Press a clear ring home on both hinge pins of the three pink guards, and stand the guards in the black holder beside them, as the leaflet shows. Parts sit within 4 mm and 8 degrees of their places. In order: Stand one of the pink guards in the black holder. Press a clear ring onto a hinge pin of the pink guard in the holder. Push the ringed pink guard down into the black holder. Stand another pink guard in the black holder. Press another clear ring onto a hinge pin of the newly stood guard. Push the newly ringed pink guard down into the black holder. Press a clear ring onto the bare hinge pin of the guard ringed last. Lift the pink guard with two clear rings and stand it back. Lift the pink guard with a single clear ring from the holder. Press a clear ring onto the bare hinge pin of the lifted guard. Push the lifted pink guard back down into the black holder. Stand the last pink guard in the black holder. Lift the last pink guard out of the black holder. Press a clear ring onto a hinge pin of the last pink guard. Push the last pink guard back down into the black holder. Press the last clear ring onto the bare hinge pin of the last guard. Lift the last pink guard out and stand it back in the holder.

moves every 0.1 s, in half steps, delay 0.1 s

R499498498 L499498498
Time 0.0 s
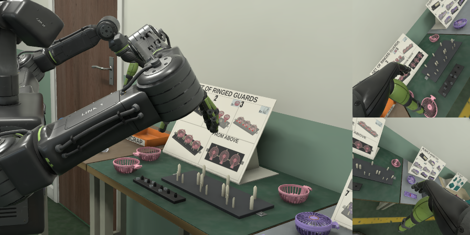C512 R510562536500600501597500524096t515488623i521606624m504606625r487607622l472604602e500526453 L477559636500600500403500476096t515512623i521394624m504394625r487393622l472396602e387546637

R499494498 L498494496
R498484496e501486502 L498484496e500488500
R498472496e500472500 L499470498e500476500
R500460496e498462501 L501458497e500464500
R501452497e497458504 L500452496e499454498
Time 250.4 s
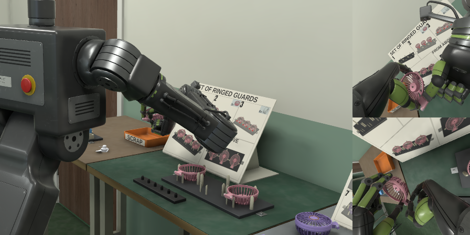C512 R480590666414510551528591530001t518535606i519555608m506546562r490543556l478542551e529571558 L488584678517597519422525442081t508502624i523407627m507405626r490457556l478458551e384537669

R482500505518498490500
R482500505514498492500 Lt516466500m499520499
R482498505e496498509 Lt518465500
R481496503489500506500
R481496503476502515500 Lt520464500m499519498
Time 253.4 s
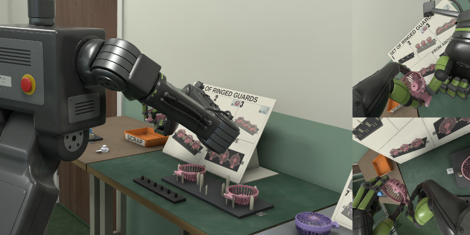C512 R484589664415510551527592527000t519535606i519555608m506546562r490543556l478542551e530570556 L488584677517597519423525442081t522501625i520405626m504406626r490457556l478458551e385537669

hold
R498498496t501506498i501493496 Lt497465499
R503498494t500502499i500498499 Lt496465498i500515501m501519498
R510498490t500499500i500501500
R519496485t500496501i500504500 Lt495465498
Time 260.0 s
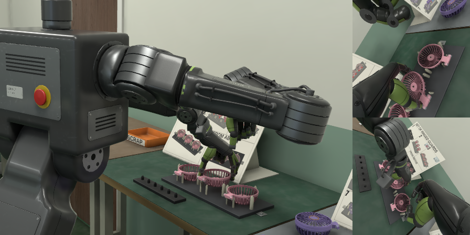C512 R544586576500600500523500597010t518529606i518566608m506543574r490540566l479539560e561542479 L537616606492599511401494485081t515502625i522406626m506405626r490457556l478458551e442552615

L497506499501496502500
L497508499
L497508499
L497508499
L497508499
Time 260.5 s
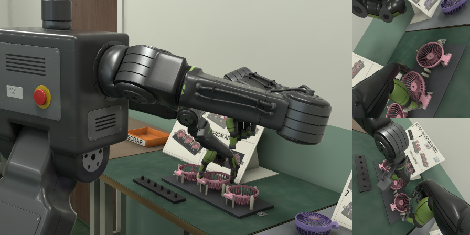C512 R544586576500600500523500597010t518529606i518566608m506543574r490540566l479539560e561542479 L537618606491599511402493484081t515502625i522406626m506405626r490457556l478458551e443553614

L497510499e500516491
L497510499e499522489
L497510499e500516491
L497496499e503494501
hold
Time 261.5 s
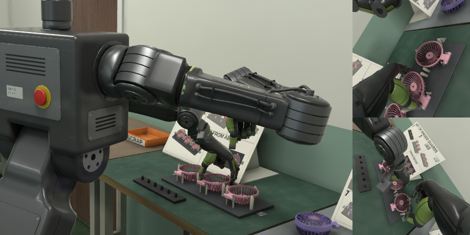C512 R544586576500600500523500597010t518529606i518566608m506543574r490540566l479539560e561542479 L537620606491599511402493484082t513502625i522406626m506405626r490457556l478458551e443555613

Lt499500500i500501500m500501500
L499498498499502498500t500502500i500498500m500498500
L499496498499504498500t500504500i500496500m500496500
L498496501500508500500t501507499i500495500m500490500r500501502l500500502
L500496500500512500500t503509498i501492499m500490499r501504504l500501504
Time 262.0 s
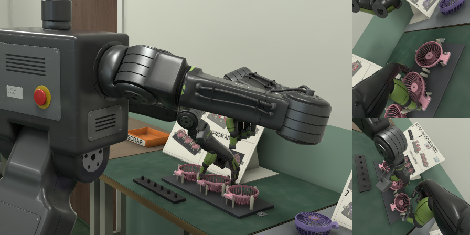C512 R544586576500600500523500597010t518529606i518566608m506543574r490540566l479539560e561542479 L537619606492599511401494486088t512505625i523402626m506402626r490457556l478458551e443555613

L500496500500514500500i501494498m500494499r500501505l500501503
L500494500500512500500t502503499i501495498r500503505l501502505
L498488501502508499500r500500506
L497482499l501500502
L495472498500502500500l500500502
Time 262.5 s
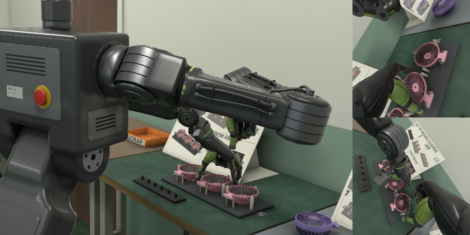C512 R544586576500600500523500597010t518529606i518566608m506543574r490540566l479539560e561542479 L538619606493599512400493495096t515512623i523399626m506394625r490460563l478461557e443554613

L495460498
L497450499r500500501
L497448499
L497456499l501500501
L498466501
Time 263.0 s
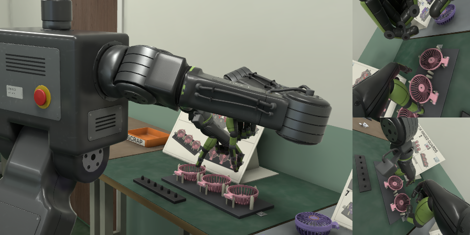C512 R544586576500600500523500597010t518529606i518566608m506543574r490540566l479539560e561542479 L537607606493599512400493496096t515512623i523399626m506394625r490460566l478461559e442549616

L497482499
hold
hold
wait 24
L482488492
L466478484e481486519
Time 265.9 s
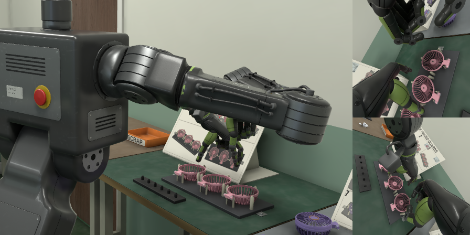C512 R544586576500600500523500597010t518529606i518566608m506543574r490540566l479539560e561542479 L537604606493599512400493496096t515512623i523398626m506394625r490460566l479461560e442547617

L452466478e471480527
L444460471e465482528
L444460471e468484524
L449464473e470486521
L459472479e483484514
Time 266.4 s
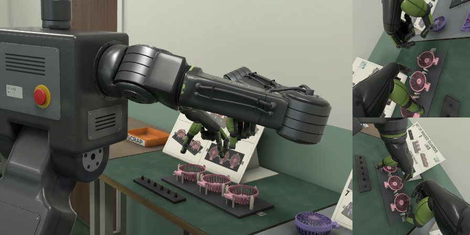C512 R543586576500600500523500597010t518529606i518566608m506543574r490540566l479539560e561542479 L524595600494599512400494496096t515512623i523398626m506394625r490460566l479461560e433543624

L470478487e487490509
L483488493e491498505
L494496497498500501500
hold
hold
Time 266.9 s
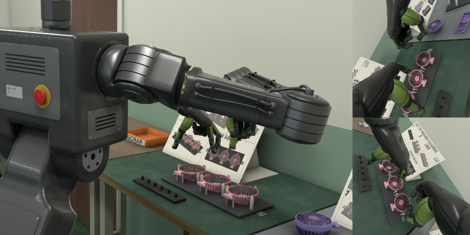C512 R544586576500600500523500597010t518529606i518566608m506543574r490540566l479539560e561542479 L520592597493599512400494496096t515512623i523398626m506394625r490460566l479461560e430541626

hold
hold
hold
hold
hold
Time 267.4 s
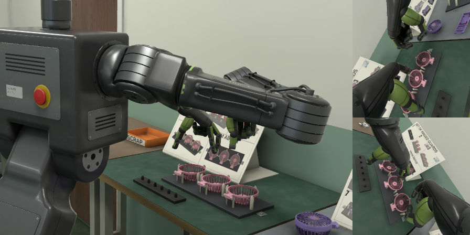C512 R544586576500600500523500597010t518529606i518566608m506543574r490540566l479539560e561542479 L520592597493599512400493496096t515512623i523398625m506394625r490460566l479461560e430541626

hold
hold
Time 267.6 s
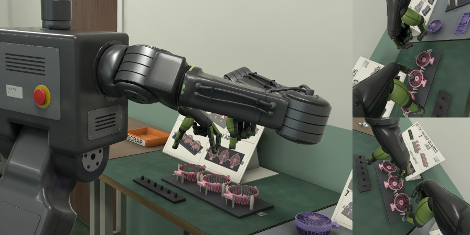C512 R544586576500600500523500597010t518529606i518566608m506543574r490540566l479539560e561542479 L520592597493599512400493496096t515512623i523398625m506394625r490460566l479461560e430541626

hold
hold
hold
hold
hold
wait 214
done
